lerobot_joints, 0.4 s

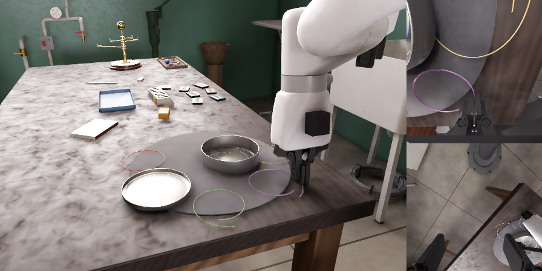R joints 65 -12 -35 118 -7 72 -147, 442 -136 1024, 0 0 -100, 0 100 0, 89. L joints -114 -24 140 111 16 60 -19, 487 83 847, -12 9 -99, -62 -79 0, 2. Camera 329 605 1155, 54 -73 -42, -81 -59 -1
{"right_j1.pos": 65.1, "right_j2.pos": -11.9, "right_j3.pos": -35.0, "right_j4.pos": 117.8, "right_j5.pos": -7.1, "right_j6.pos": 72.1, "right_j7.pos": -147.1, "right_grip.pos": 100, "left_j1.pos": -113.5, "left_j2.pos": -24.0, "left_j3.pos": 140.3, "left_j4.pos": 111.4, "left_j5.pos": 15.9, "left_j6.pos": 59.5, "left_j7.pos": -19.2, "left_grip.pos": 2}

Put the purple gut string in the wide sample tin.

{"right_j1.pos": 65.1, "right_j2.pos": -11.9, "right_j3.pos": -35.0, "right_j4.pos": 117.8, "right_j5.pos": -7.1, "right_j6.pos": 72.1, "right_j7.pos": -147.1, "right_grip.pos": 100, "left_j1.pos": -113.7, "left_j2.pos": -21.2, "left_j3.pos": 139.8, "left_j4.pos": 109.3, "left_j5.pos": 13.5, "left_j6.pos": 63.8, "left_j7.pos": -16.7, "left_grip.pos": 0}
